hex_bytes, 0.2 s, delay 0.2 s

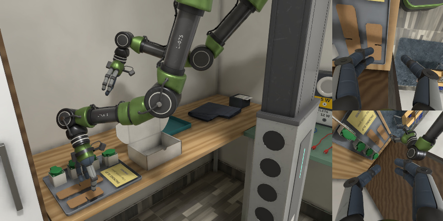R -266 285 1052, -31 71 -63, 17 -61 -77, 30, tips 0 -24 145, 12 23 147, -12 23 147. L -298 544 757, -1 100 1, 64 2 -76, 60, tips 0 39 145, 12 -38 147, -12 -38 147. Base. Camera 653, -1 35 94, 100 3 0

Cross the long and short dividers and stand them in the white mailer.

800800800800800800C328008008008008008008008008008008008008008008008508008008008008008008008008009D8787813
